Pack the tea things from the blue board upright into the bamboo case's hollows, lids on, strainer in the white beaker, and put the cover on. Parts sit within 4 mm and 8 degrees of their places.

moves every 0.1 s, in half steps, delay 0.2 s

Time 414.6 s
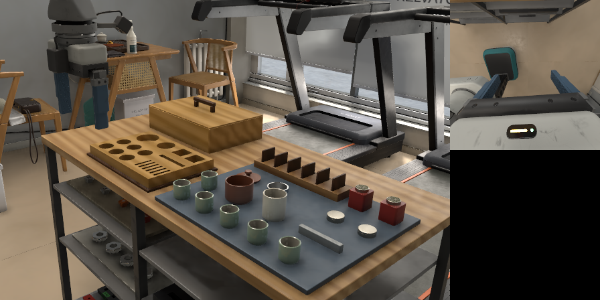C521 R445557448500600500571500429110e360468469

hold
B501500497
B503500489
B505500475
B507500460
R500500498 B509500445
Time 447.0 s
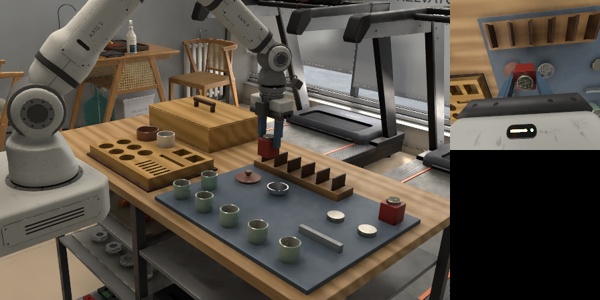C521 R530604554500600501566500425043e464488523

R409498557
R409498557
R409500557
R411502557500502502500
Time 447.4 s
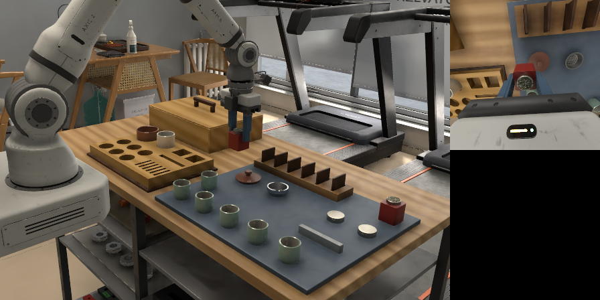C521 R510604567501600501566500425043e454483528

R410502555
R410506555
R410512555
R416524554500500500500
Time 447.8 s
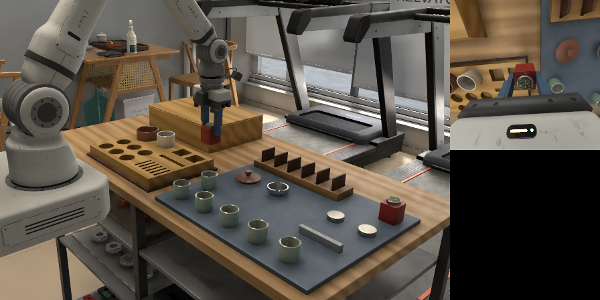C521 R493605577500600501565500424043e444480533

R425534548
R447540534
R471540517
R489528506
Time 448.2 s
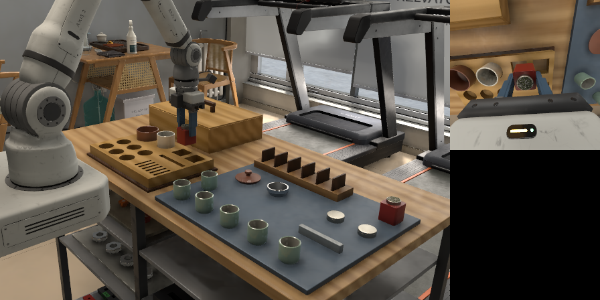C521 R477612587500600500565500424043e440482541

R498516500
hold
R502502500
hold
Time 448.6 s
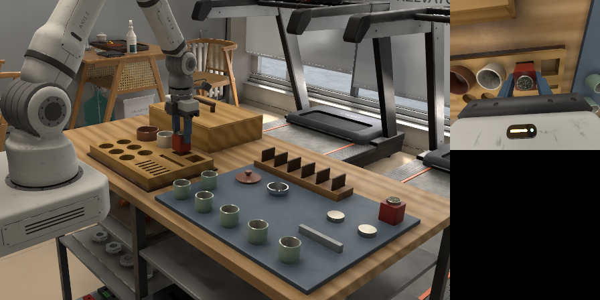C521 R476616588500600501565501424043e441484543

R500500500
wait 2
R500500500
R500502500
R500506500
R500508500
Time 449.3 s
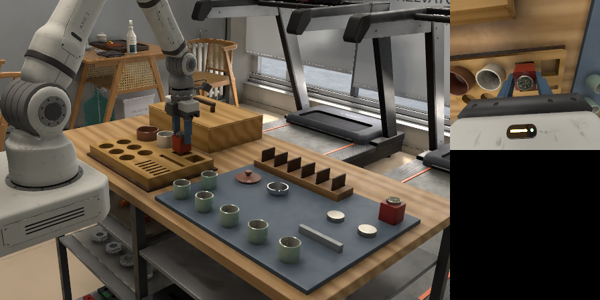C521 R476616588500600501565500424043e441484544

R500508500
R500508498
R500510498
R500510500
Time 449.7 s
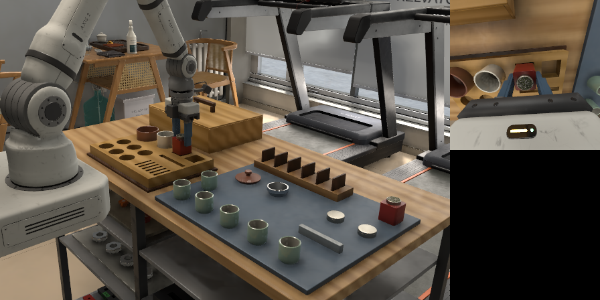C521 R476618588500600501565500424043e442485545

R500508500
R500508500
R500510500
R500510500
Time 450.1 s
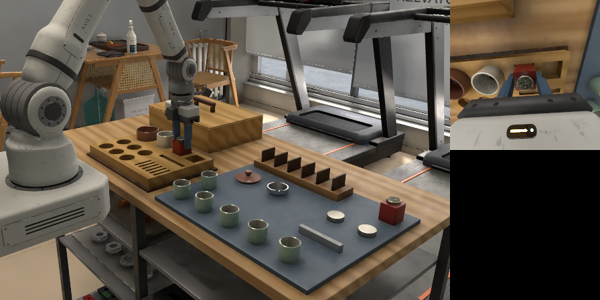C521 R476621588500600501565500424043e443486546

R500508500
R500508498
R500508500
R500510500
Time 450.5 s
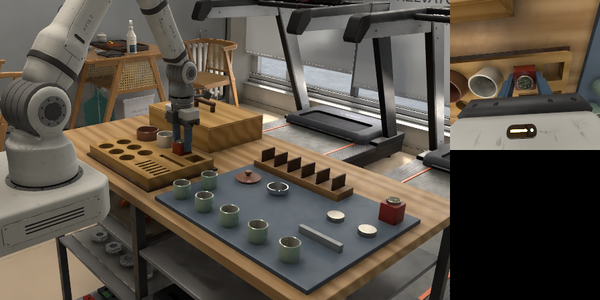C521 R476623588500600501565500424043e444487547

R500508500
R500506500
hold
hold
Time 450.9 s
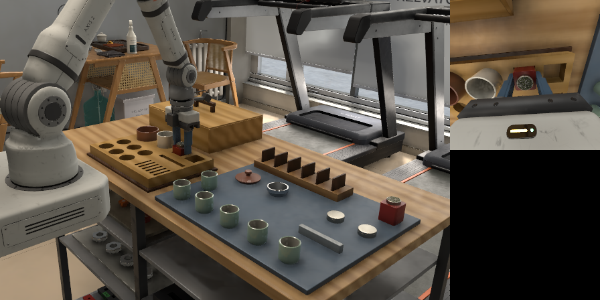C521 R476625588500600501565500424043e445488548

hold
R500500498500500500510
R500500498500500500507
hold
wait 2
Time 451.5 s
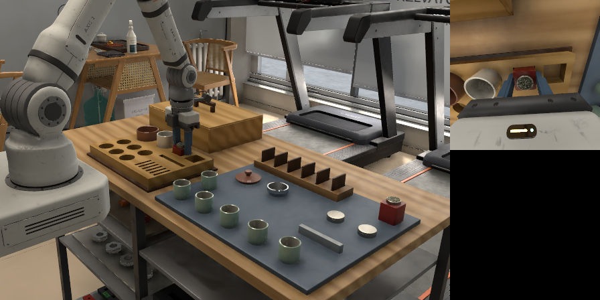C521 R476625588500600501565501424052e445488548

hold
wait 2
R500482500
R500462500
R500448500
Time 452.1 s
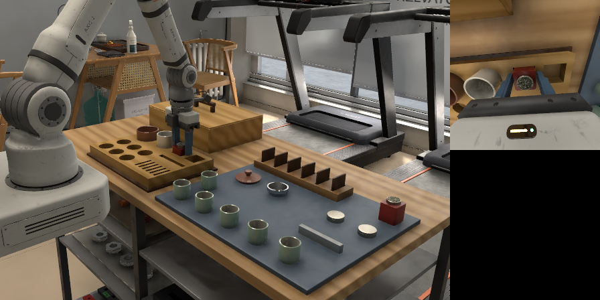C521 R476624588500600501565500424050e444487547

R504446497
R520454486500506498500
R542466472499514496510
R566478458499522496500
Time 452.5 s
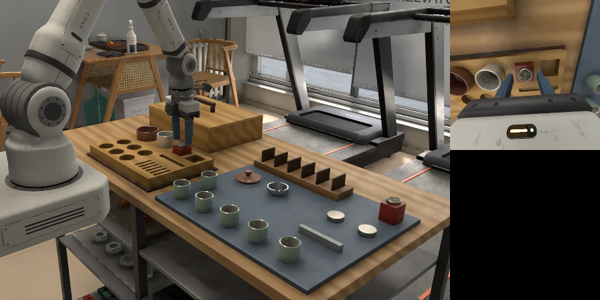C521 R478613587501600501564500423050e440482541

R584486444499528494500
R593490439499532492500
R594494436498532490500
R594498436498532490500
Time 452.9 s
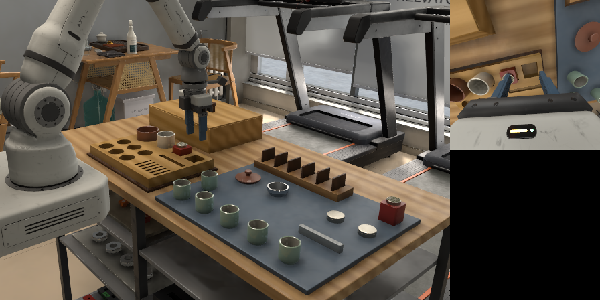C521 R492609578504600500550498414060e446481534

R594500436499532492500
R594500436499532492500
R594500436500532490500
R594500436500532490500
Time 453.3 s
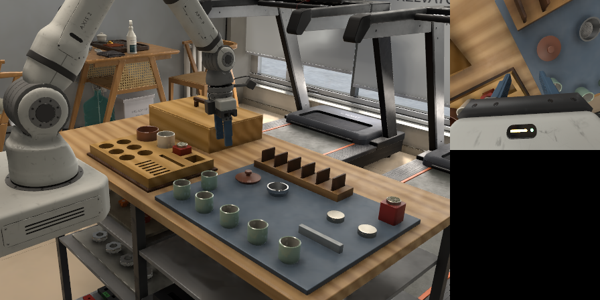C521 R512609564510600498528495404060e454484529

R594500436499532492500
R594500436499532492500
R594500436498532490500
R592498435498532490500
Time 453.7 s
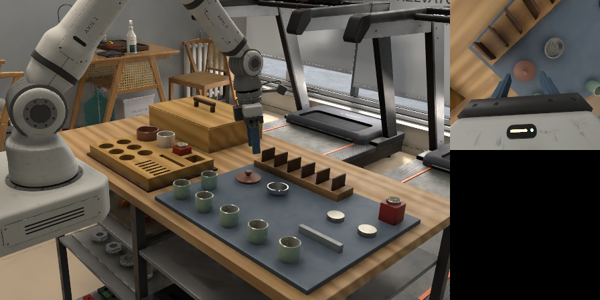C521 R535609548515599494501494400060e464488524

R592498437498532490500
R594500436499532492500
R592500437501532492500
R592500437500532490500
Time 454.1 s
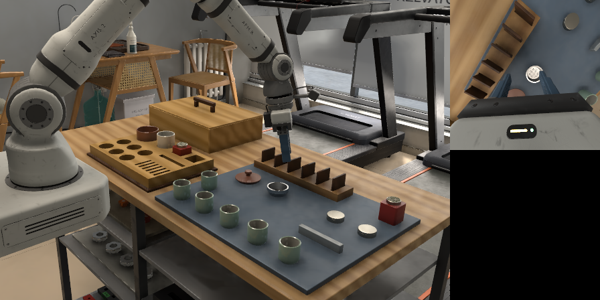C521 R556608534519598489476494403060e474495519

R592498437498532490500
R592500435499532492500
R594500435499532492500
R592502435498532490500
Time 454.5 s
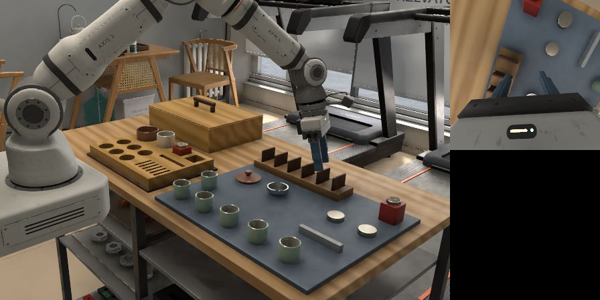C521 R576608520521596484453496412060e484505514

R592504437498532490500
R591508439498530490500
R585512442501528492500
R565518454501522494500
